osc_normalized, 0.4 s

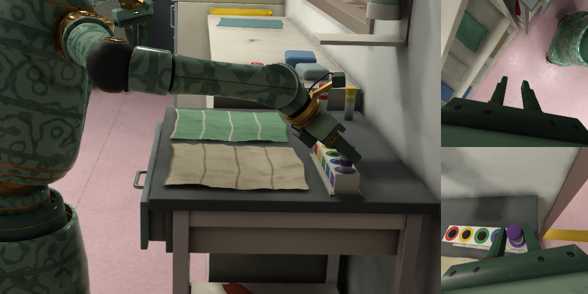R 501 -684 860, 73 -15 -67, -20 -98 0, 34. L 422 198 921, 17 0 -99, -99 0 -17, 30. Base. Camera -284 -1596 1258, 46 83 -32, 88 -48 3

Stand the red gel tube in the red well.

[-0.013, 0.009, 0.054, 0.000, 0.000, 0.000, 0.38, 0.000, 0.000, 0.000, 0.000, 0.000, 0.000, 0.45, 0.000, 0.000, 0.000]
